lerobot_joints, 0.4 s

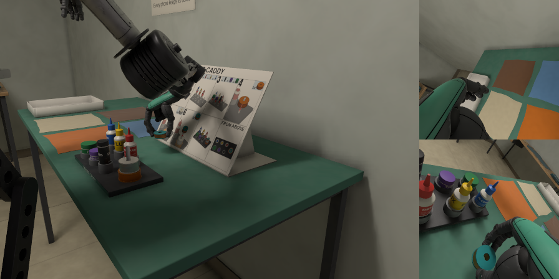R joints 10 37 -4 79 74 -81 -82, 421 -330 70, 2 0 -100, 26 97 0, 32, tips 15 21 124, 24 69 125, 6 67 125, -10 42 56, -22 42 51. L joints 61 -17 -18 72 -8 -100 23, 596 -19 424, 0 0 -100, -100 0 0, 96, tips 15 12 123, 21 -106 124, 4 -106 125, -13 -107 122, -28 -104 102. Torso joints 418. Base. Camera -471 -507 334, 95 2 -30, 3 -100 0
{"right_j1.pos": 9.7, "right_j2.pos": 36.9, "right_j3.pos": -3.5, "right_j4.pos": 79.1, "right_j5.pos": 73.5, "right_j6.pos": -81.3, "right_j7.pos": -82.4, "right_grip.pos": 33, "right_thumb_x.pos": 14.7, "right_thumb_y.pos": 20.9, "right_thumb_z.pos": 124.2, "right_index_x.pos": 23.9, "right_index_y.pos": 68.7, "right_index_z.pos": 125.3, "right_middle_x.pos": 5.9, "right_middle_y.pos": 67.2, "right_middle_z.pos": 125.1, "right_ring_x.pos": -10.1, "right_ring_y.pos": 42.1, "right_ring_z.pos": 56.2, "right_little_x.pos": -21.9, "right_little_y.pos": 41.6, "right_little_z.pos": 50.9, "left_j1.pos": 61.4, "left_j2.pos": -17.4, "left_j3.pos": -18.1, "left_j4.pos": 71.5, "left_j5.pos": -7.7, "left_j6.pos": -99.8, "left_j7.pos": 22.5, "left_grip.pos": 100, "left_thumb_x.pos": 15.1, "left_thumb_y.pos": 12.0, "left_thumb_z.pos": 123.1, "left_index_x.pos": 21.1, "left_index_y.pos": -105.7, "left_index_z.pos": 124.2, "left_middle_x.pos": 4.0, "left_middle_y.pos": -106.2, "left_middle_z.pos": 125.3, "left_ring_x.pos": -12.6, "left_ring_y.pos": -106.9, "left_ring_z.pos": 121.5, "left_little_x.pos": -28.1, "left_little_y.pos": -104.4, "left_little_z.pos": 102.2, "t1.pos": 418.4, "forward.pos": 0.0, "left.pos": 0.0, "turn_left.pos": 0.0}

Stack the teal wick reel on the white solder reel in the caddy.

{"right_j1.pos": 0.0, "right_j2.pos": 41.8, "right_j3.pos": 4.2, "right_j4.pos": 90.0, "right_j5.pos": 78.4, "right_j6.pos": -87.5, "right_j7.pos": -83.2, "right_grip.pos": 18, "right_thumb_x.pos": 15.9, "right_thumb_y.pos": 36.2, "right_thumb_z.pos": 120.9, "right_index_x.pos": 22.7, "right_index_y.pos": 59.8, "right_index_z.pos": 123.3, "right_middle_x.pos": 6.5, "right_middle_y.pos": 60.9, "right_middle_z.pos": 122.5, "right_ring_x.pos": -10.7, "right_ring_y.pos": 42.6, "right_ring_z.pos": 55.8, "right_little_x.pos": -21.3, "right_little_y.pos": 41.1, "right_little_z.pos": 51.2, "left_j1.pos": 61.5, "left_j2.pos": -17.4, "left_j3.pos": -18.1, "left_j4.pos": 71.5, "left_j5.pos": -7.7, "left_j6.pos": -99.8, "left_j7.pos": 22.5, "left_grip.pos": 100, "left_thumb_x.pos": 15.1, "left_thumb_y.pos": 12.0, "left_thumb_z.pos": 123.1, "left_index_x.pos": 21.1, "left_index_y.pos": -105.7, "left_index_z.pos": 124.2, "left_middle_x.pos": 4.0, "left_middle_y.pos": -106.2, "left_middle_z.pos": 125.3, "left_ring_x.pos": -12.6, "left_ring_y.pos": -106.9, "left_ring_z.pos": 121.5, "left_little_x.pos": -28.1, "left_little_y.pos": -104.4, "left_little_z.pos": 102.2, "t1.pos": 417.6, "forward.pos": -0.1, "left.pos": -0.1, "turn_left.pos": 0.0}
